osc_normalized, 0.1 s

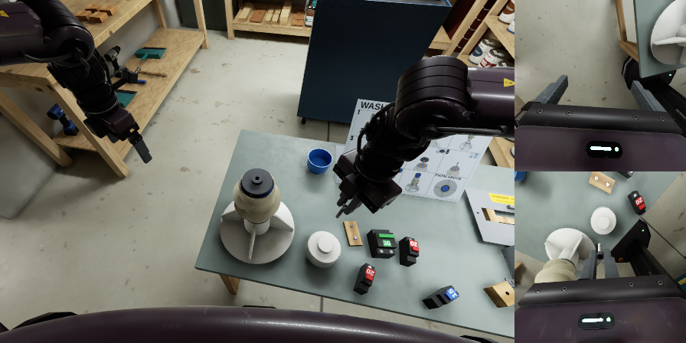R 377 -177 1004, -4 6 -100, -85 -53 0, 12. L 502 339 1021, 0 0 -100, -50 -87 0, 110. Base. Camera 129 4 1464, 58 3 -81, 5 -100 0

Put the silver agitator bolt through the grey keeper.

[0.032, 0.145, 0.082, -0.011, -0.012, 0.118, 1.00, -0.001, 0.002, 0.000, 0.000, 0.000, 0.000, -1.00, 0.000, 0.000, 0.000]
